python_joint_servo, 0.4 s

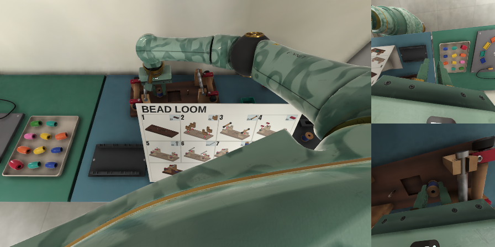R joints 69 13 -85 61 97 -93 -87, 530 -90 52, 0 0 -100, 28 96 0, 27. L joints 107 71 -92 125 144 -121 -125, 344 312 314, -7 0 -100, 66 75 -5, 22. Torso joints 425. Base. Head -23 63. Camera 97 -24 596, 42 -18 -89, -39 -92 0
right.servo_j([1.199, 0.226, -1.482, 1.061, 1.685, -1.618, -1.522])
right.gripper.move(0.027)
left.servo_j([1.864, 1.243, -1.613, 2.184, 2.518, -2.118, -2.184])
left.gripper.move(0.022)
torso.move(0.425)
base.move(0.000, 0.000, 0.000)
head.move(-0.399, 1.100)

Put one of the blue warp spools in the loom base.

right.servo_j([1.181, 0.211, -1.483, 1.029, 1.663, -1.594, -1.544])
right.gripper.move(0.000)
